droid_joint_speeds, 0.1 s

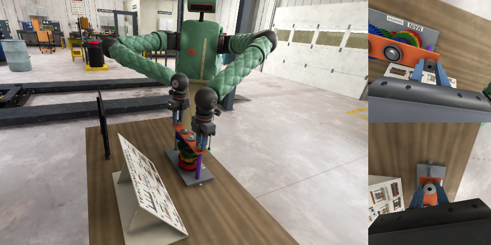R joints 88 28 -101 96 -94 78 -163, 787 -19 952, 0 0 -100, -79 61 0, 29. L joints 99 17 -126 62 -65 65 165, 996 121 951, -1 0 -100, 79 61 0, 28. Torso joints 753. Base. Camera 1712 137 1395, -89 -12 -43, -16 99 6

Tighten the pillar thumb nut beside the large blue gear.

[-0.01, 0.01, 0.02, 0.00, -0.01, 0.02, 0.55, 0.80, -0.03, 0.01, 0.07, -0.03, -0.04, 0.06, -0.56, 0.80, -0.001, 0.000, 0.000, 0.00]
